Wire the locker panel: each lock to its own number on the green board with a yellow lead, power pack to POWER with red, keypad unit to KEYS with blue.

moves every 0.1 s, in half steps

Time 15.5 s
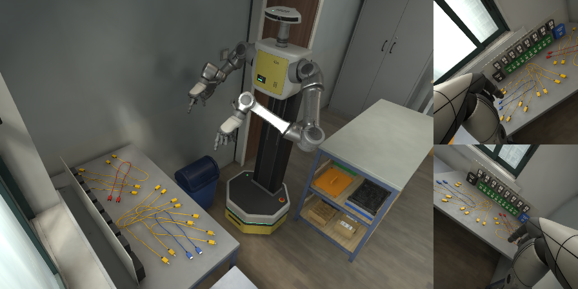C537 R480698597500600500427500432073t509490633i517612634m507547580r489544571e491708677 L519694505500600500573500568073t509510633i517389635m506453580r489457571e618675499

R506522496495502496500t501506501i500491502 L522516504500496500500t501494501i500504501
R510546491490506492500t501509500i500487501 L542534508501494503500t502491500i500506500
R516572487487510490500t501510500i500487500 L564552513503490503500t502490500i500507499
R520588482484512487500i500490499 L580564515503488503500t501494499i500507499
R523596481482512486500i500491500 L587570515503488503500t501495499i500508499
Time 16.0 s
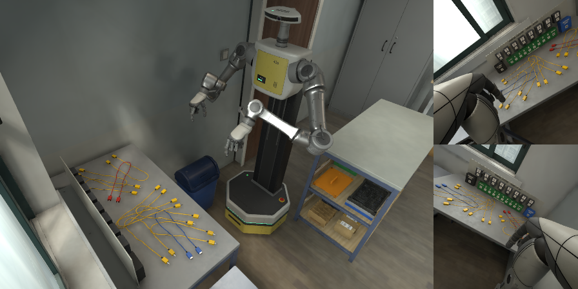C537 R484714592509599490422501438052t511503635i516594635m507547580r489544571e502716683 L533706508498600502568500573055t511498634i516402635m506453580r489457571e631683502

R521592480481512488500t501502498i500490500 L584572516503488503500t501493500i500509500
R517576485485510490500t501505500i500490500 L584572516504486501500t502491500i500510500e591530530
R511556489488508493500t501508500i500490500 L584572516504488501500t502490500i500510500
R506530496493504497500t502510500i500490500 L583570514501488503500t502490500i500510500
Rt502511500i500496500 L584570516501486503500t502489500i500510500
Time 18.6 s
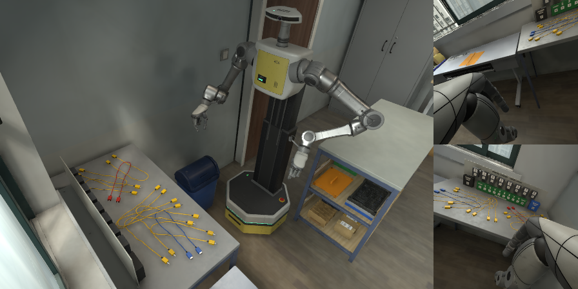C537 R487729589514597479418500443017t515527634i516574635m507547580r489544571e518722690 L616757522484599505530500595017t515473634i516426636m507453580r489457572e714678552

R500498504 L499498502499500502500
hold
hold
R501498503 B503503498
B513511493
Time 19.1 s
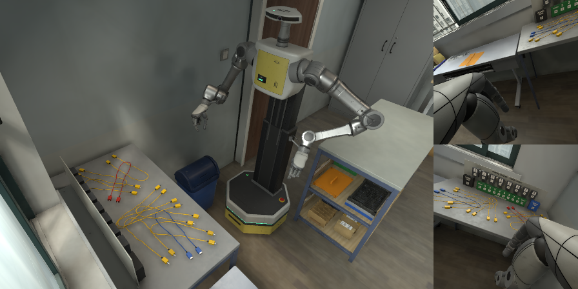C537 R487729589514597479418500443017t515527634i516574635m507547580r489544571e518722690 L615756522483598505530500595017t515473634i516426636m507453580r489457572e714678551

B525522486
L499502493 B533529481
B534530480
B529526484
B518516490
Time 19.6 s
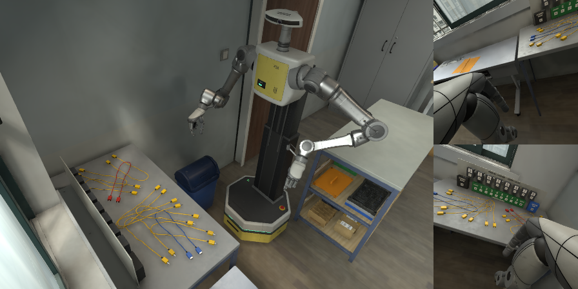C537 R482729574513597479415500448017t515527634i516574635m507547580r489544571e518722675 L606757501484598507536500593017t515473634i516426636m507453580r489457572e706678526

B508505498
B507500505
B514500511
B524501516
B533502522
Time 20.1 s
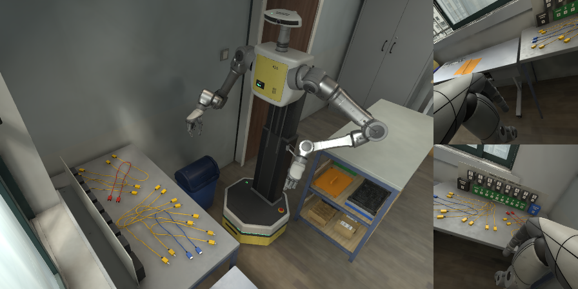C537 R479728570513597478416499446017t515527634i516574635m507547580r489544571e513722668 L605755498483598505534501594017t515473634i516426636m507453580r489457572e704678522

B541504527
B548505531
B553505535
B557505539
B561506542
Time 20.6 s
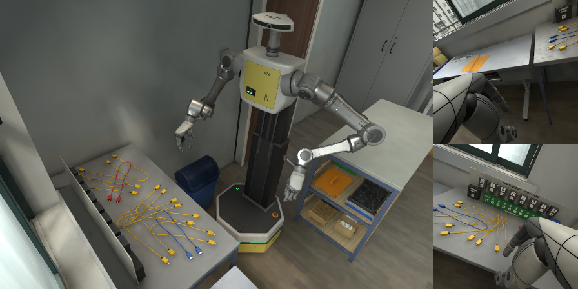C537 R468729535516597480423500436017t515527634i516574635m507547580r489544571e490722638 L601756479483598504522500597017t515473634i516426636m507453580r489457572e697678516

B565507543
B567507544
B567507545
B566507545
B565507544
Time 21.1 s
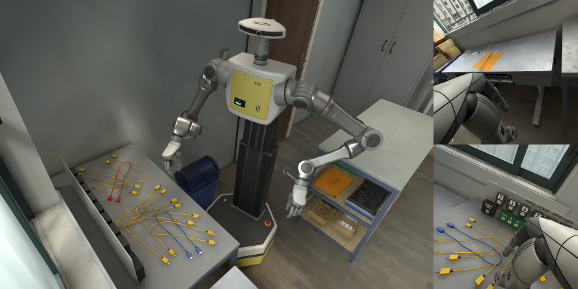C537 R459729488519597483434500425017t515527634i516574635m507547580r489544571e465722594 L600756454483598501506500600017t515473634i516426636m507453580r489457572e689678507

B562506542
B558505539
B554505536
B548505532
B541504528
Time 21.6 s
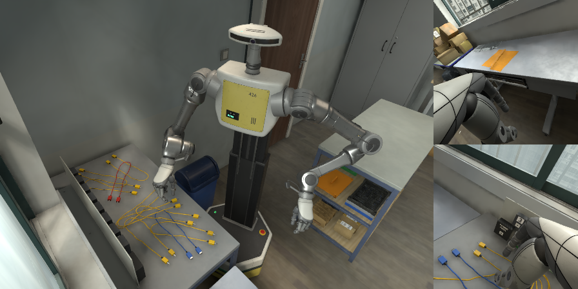C537 R458729448521597486445500416017t515527634i516574635m507547580r489544571e449722553 L602756433483598498492500600017t515473634i516426636m507453580r489457572e684678498

B534503523
B526502518
B518501512
B509500506
hold
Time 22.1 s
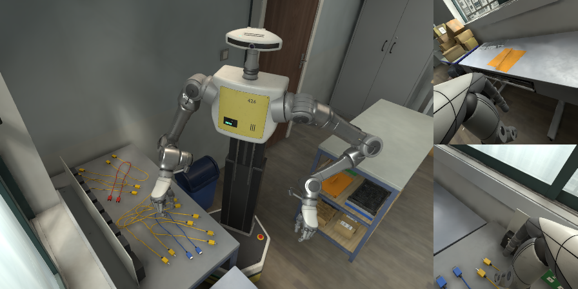C537 R460729431522597487450500413017t515527634i516574635m507547580r489544571e445722536 L604756425483598498487500599017t515473634i516426636m507453580r489457572e682678495

hold
hold
hold
hold
hold
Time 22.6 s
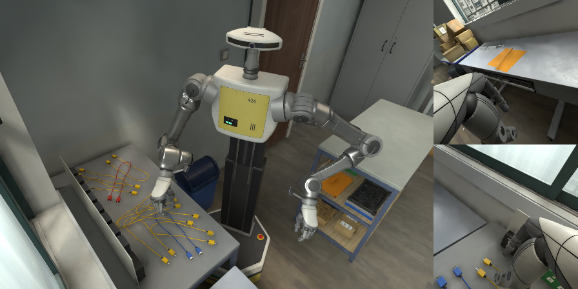C537 R460729431522597487450500413017t515527634i516574635m507547580r489544571e445722536 L604756425483598497487500599017t515473634i516426636m507453580r489457572e681678494

hold
hold
R494518493497502497500
R489540478495504491500
R484560465494506489500
